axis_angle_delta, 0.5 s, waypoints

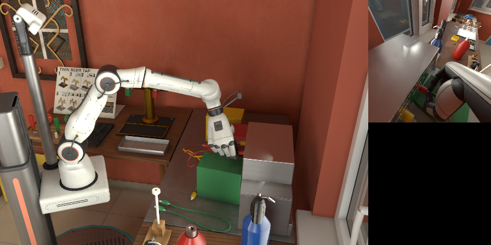R 730 -227 198, 43 7 -90, -34 -91 -23, 0, tips 25 54 154, 26 78 156, 9 61 98, -14 58 87, -31 57 79. Base. Camera 179 -1450 1072, 23 85 -48, 96 -27 -2

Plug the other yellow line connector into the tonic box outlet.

position: -1.0 0.5 0.9; rotation: -0.24 -0.59 0.77 0.3; gripper: 1.7; thumb: -0.1 -1.4 0.0; index: -0.2 1.6 0.0; middle: 0.0 0.0 0.7; ring: 0.0 -0.1 0.6; little: 0.0 0.0 0.4
